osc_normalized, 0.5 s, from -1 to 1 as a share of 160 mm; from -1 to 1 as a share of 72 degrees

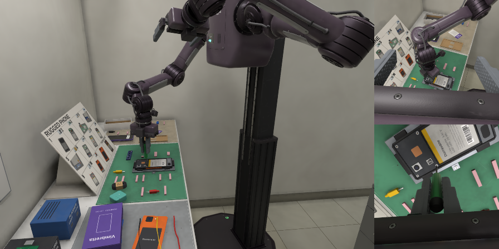R 438 -23 102, 1 -1 -100, -80 60 -1, 14. L 352 174 557, 15 -88 -45, -99 -11 -13, 110. Base. Camera 566 939 562, -30 -89 -34, -95 32 0

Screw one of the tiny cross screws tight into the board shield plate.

[0.008, -0.006, 0.015, 0.006, -0.002, -0.711, 1.00, 0.000, 0.000, 0.000, 0.000, 0.000, 0.000, -1.00, 0.000, 0.000, 0.000]
